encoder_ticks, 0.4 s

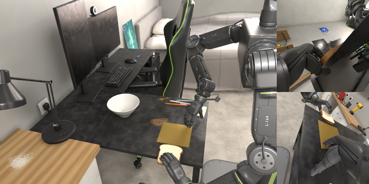R joints 69 21 -125 121 15 -54 77, 288 27 18, -7 -5 -100, 58 81 -8, 81, tips 13 -10 103, 18 89 104, 4 90 105, -11 90 102, -24 88 86. L joints -11 31 0 58 156 -78 -133, 380 313 3, 65 -64 -42, -30 30 -91, 42, tips 12 -12 105, 18 -66 105, 3 -66 105, -10 -67 102, -23 -68 92. Torso joints 739. Camera 248 959 772, 30 -80 -52, -95 -31 -7
2838,2290,630,3420,2217,1439,2926,81,13,-10,103,18,89,104,4,90,105,-11,90,102,-24,88,86,1924,2405,2043,2704,3818,1155,532,42,12,-12,105,18,-66,105,3,-66,105,-10,-67,102,-23,-68,92,739

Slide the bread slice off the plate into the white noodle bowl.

2843,2281,626,3408,2245,1448,2918,81,13,-10,103,18,89,104,5,91,107,-11,90,102,-24,88,86,1911,2395,2074,2726,3793,1158,553,12,12,-28,105,18,-52,106,3,-53,105,-10,-54,102,-23,-55,92,737
